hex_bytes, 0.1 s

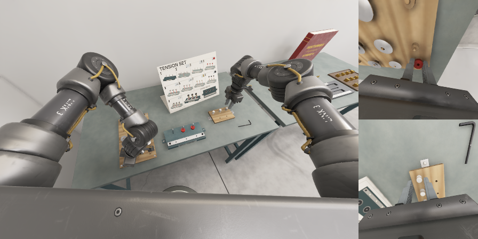R 327 588 544, 0 100 0, 30 0 -95, 29. L -263 621 197, -44 90 1, 4 3 -100, 21. Base. Camera 645, 0 81 59, 100 0 0

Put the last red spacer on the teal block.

800800800800800800BC680F7F17A9800800800FFF800800800
